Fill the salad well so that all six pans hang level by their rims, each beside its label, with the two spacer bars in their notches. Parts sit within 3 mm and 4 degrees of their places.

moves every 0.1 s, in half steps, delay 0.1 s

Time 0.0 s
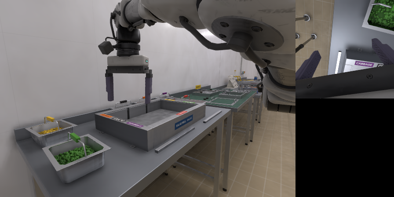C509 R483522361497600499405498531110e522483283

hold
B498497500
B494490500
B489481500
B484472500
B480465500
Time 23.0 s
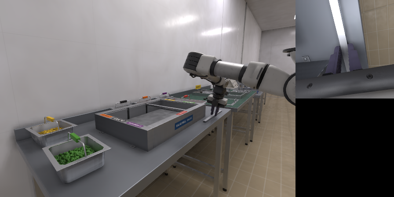C509 R608573499497597526573520435015e550491420

R488410492500494500500
R474400486499488499500e482464466
R457402481499482499500e471480461
R434418476499472499500e461498457
R416432472497464497500e455500449
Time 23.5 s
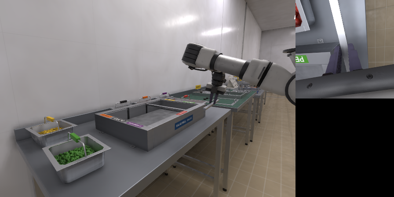C509 R602552496495597525579519442015e547484414

R402456467497460497500e456498444
R393472464497458497500
R390488464497456497500
R389494466498454496500
R389500466498454496500
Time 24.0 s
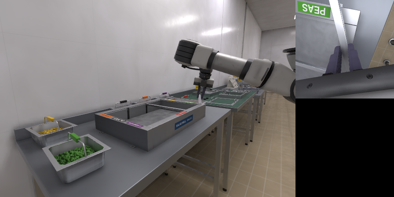C509 R577544487489597520595516474015e536483400

R389500466498456496500
R390500464498456496500
R390498464498456496500
R390498464498456496500
R389498466498456496500
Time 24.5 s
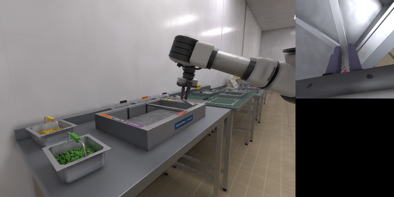C509 R549544479487598514599512512015e529482386

R389498466500454497500
R392498466500454497500
R392498466501456496500
R392498466501456496500
R393500467503456497500
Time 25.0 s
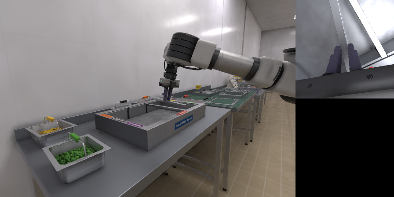C509 R521544470486599508587508548015e526483376

R397498468503458497500
R410500472501464499500
R426504476501470499500
R449518484501478499500
R466530489501486499500
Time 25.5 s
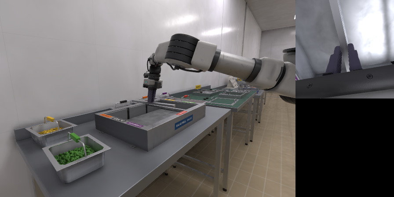C509 R499545463486599505568505574015e524485371

R483532495500494500500
R493524499
hold
R501504501500500500500
R501500499
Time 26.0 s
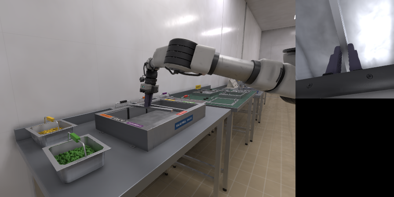C509 R496550462486599505564505576015e523488371

hold
R500498500
hold
hold
R501500499496498504500
R503502497492498506500
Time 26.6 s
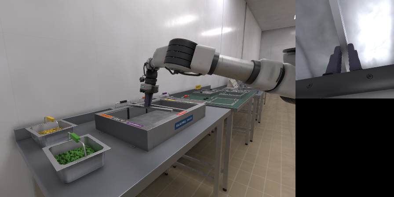C509 R496550462487599505564505576015e523488371

R503508500492498506500
R500514500
R499516499
R497512500
R494508506
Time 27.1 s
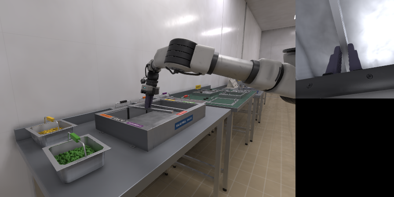C509 R496553462483599500563511577015e524488373

R492506509500500503500
R493508507502500504500
R497510503503500506500
R499508499
R500506494
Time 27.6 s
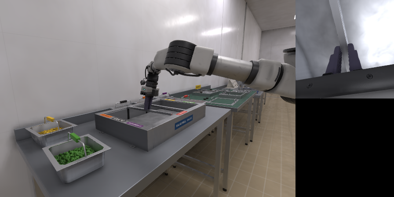C509 R495555463481598501563512577015e524489373

R500504492
R497506489499500499500
R493508490497500497500
R491510489496502496500
R491510489497504497500
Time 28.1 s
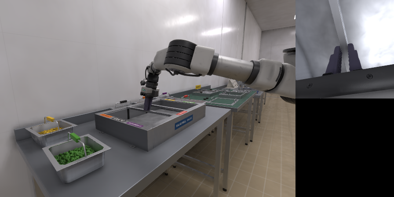C509 R495556461481598501563511577015e523489372

R493508487500504500500
R494508489500502503500
R494510492500502503500
R497510494500500503500
R501510499
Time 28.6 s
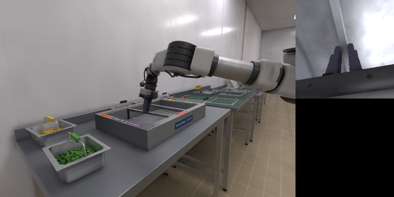C509 R494557460481598503566510575015e523490370

hold
hold
hold
R500502497497498500517
R500500497
hold
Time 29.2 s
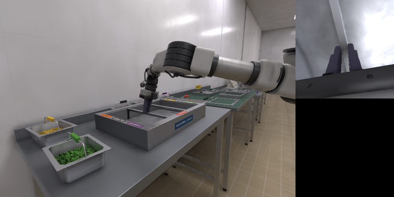C509 R494558460480598503566511575015e523490370

hold
R500498500
hold
hold
hold
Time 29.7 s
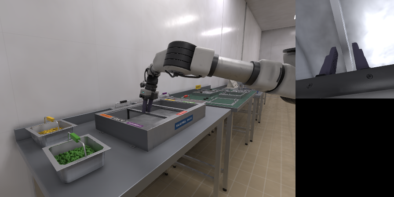C509 R494558460480598502565511575032e523490371

hold
R500482500500500500508
R500460497
R494434486504500501500
R488424472506502503500
R473430450506502506500
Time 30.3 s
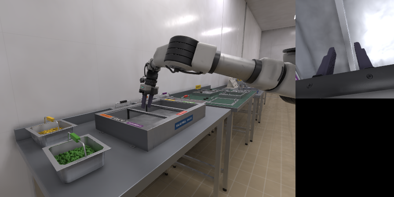C509 R493549458480598504565511575040e523487369

R462450433507502507500
R447474416512502508500
R438490405513504510500
R434498398514504511500
R435500400514502511500
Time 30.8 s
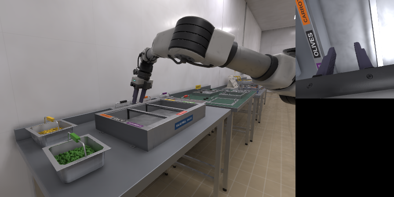C509 R480540437472595514566508574040e525482343

R435502400514502511500
R435502400513504510500
R434500398513504510500
R435500400514502511500
R435500400516502510500
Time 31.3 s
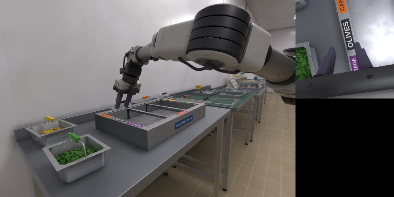C509 R465540414465590525568506573040e529486323

R435500400514504511500
R434500398514504511500
R435498400514502511500
R435498400516502510500
R437498401514502511500
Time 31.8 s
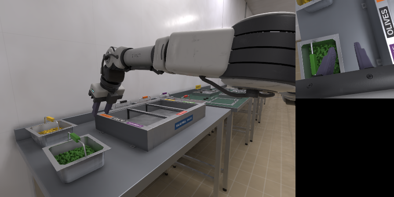C509 R449540389458583538569502572040e536495304

R443500409513504510500
R450504422512502508500
R463516443509502505500
R475530462
R488532480503500503500
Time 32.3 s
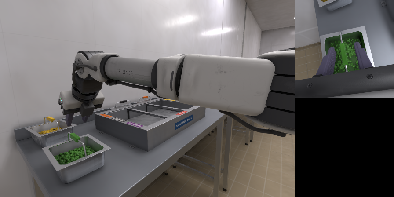C509 R437542370454576547571499571040e540506296

R496526493
R500514497
hold
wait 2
R499512504
R496526507
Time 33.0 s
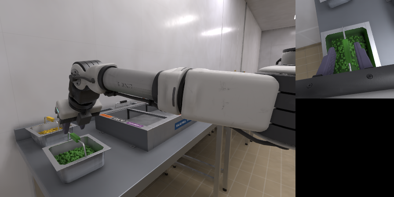C509 R436546368453575547570499571040e541510295

R493540510
R492542509
R493538507499500499500
R494528506
R497514503
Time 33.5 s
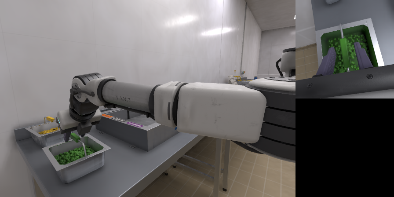C509 R434555370454575547571500571040e539514297

hold
hold
R501500501500500500460
hold
hold
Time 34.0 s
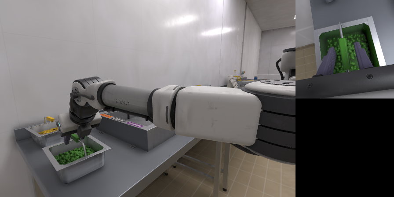C509 R434556371454575547571500571040e539515297

hold
hold
hold
R500500500
hold
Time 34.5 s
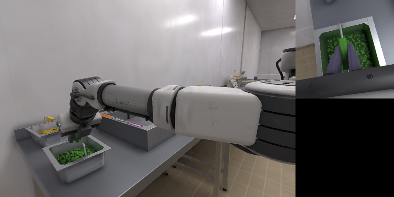C509 R434556371454575547571500571014e539515297

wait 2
R500482500
R501458501
R507424510501504501500
R517400519501506501500
R533400537501512501500
R547412553500516500500
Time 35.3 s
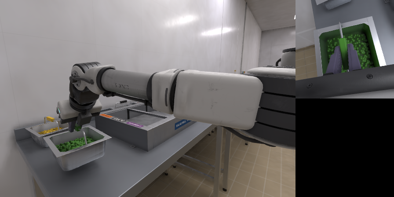C509 R436545372455575548572499569014e539509298

R563438571500524500500
R574458582500528500500
R581480589501530501500
R584492591501530501500
R584498591500530500500
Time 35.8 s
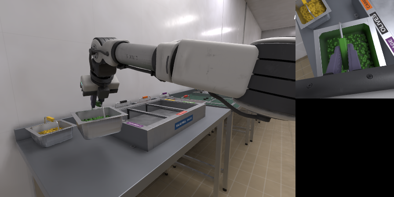C509 R453530392466575557586499552014e538503299

R584498591500530500500
R586498590500530500500
R586498590500530500500
R586496590500530500500
R584496589500530500500
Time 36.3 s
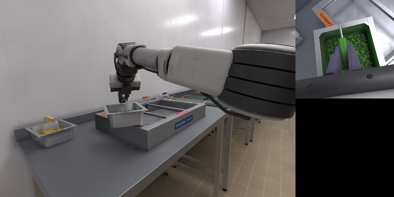C509 R472530413480575563595500530014e535503304

R584496589500530500500
R584496589500532500500
R586496590500532500500
R586498590501530499500
R584496589501530501500
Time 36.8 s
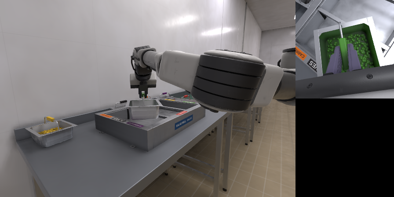C509 R493530435498575566600499504014e528504315

R586496587501530501500
R586496587500530500500
R586496587501530499500
R584496586500530500500
R583496584500530500500
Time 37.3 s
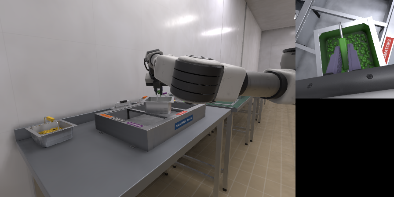C509 R516530460517575564597499476014e521504337

R584496586500530500500
R584496586501530499500
R584496586503530500500
R583496584501528501500
R578496580500528500500
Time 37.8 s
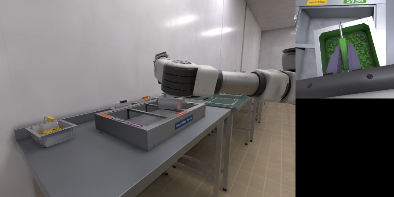C509 R535530479532575558588499453014e519504357

R573494575500526500500
R559496562500522500500
R548496548501516501500
R532496530500510500500
R519494518501506499500
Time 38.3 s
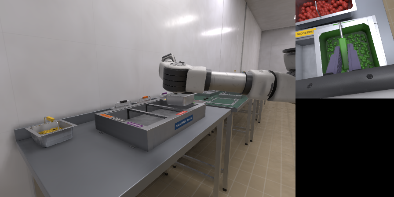C509 R553530498543575550576500435014e523505381

R507496507
hold
hold
hold
R500510500
R497524500
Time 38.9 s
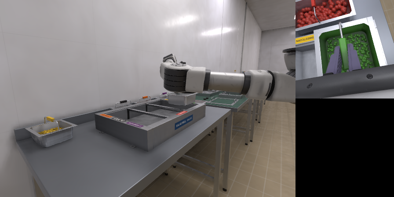C509 R555530499544575549575499434014e523505382

R497542500
R496552499
R496556499
R496552499
R496542499
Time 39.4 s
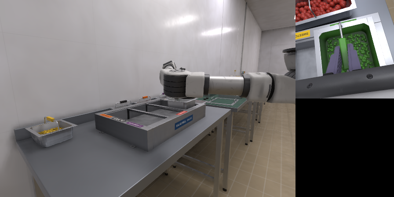C509 R554542500544575550575499434014e522512381

R497530497
R496520499
R499514499
R503508500
R507502498
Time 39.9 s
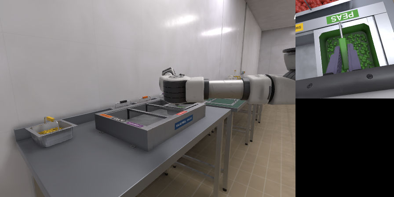C509 R553549499544575549575499434014e522515381

R510498498
R511498500
hold
R504500501
R500500500
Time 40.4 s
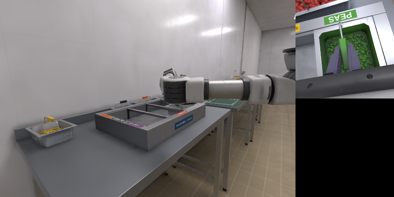C509 R555550499544575549575499434014e522515381

R499502501
R499502501500500500500
hold
hold
R501502501500500500526
R501500501
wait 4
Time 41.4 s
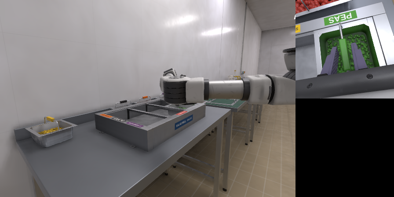C509 R555550500544575549575500434040e522515381

hold
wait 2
R497488497
R494476494
R491460492
R491454489
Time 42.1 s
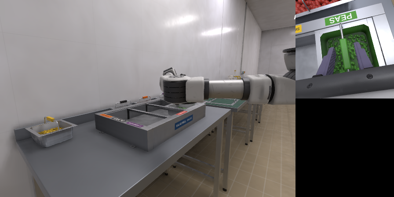C509 R555548499544575549575500434040e522514381

R493456490
R494466492
R497482494
R499494499
hold
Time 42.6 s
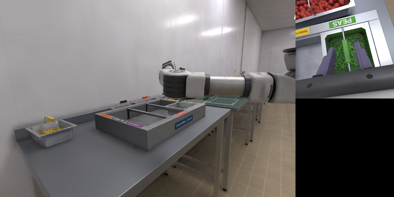C509 R553539497544575549575499434040e522510379

hold
B501499500
B505495500
B510489500
B516481500
B521475500
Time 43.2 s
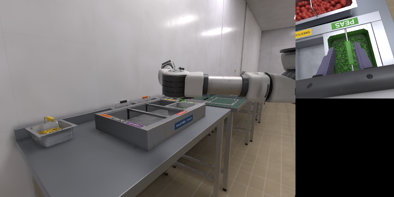C509 R552539500544575549575500434040e521510382

B526469500
B530465500
B534461500
B536459500
B538456501
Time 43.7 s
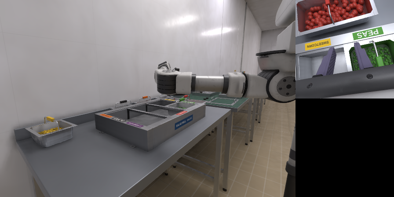C509 R548539525544575549575499434040e517510407

B538455501
B539455500
B538456500
B537458500
B534460500
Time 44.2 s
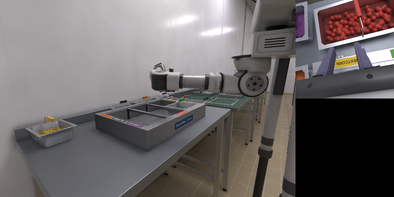C509 R543539554544575549575499434040e512510436

B531464500
B526468500
B522474500
B517480500
B512486500
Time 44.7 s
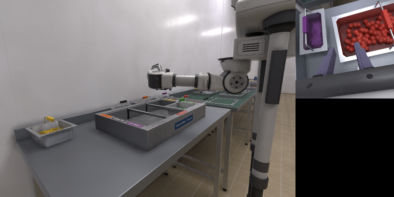C509 R540539572544575549575499434040e509510453

B506493500
hold
hold
hold
hold
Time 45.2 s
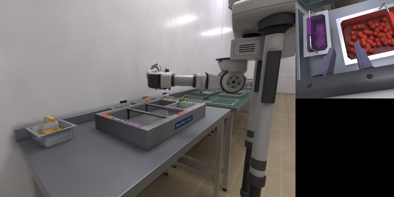C509 R539539575544575549575499434040e508510457

hold
hold
R500500503
R499502516
R498506531
R498510554501502499500
